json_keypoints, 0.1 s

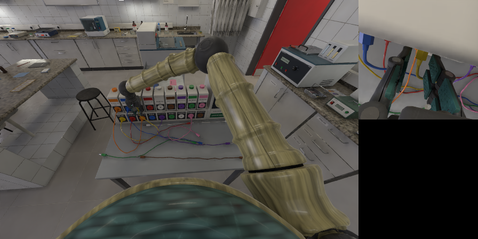R 777 250 170, 20 1 -98, 0 -100 -1, 32. Camera 130 -5 777, 67 -5 -74, -7 -100 0
{"arm": {"points": [752.7, 249.8, 287.8, 777.2, 276.4, 170.5, 777.3, 224.6, 170.2]}}

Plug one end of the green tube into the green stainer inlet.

{"arm": {"points": [733.3, 250.3, 314.1, 758.0, 276.4, 196.7, 756.8, 224.5, 196.3]}}
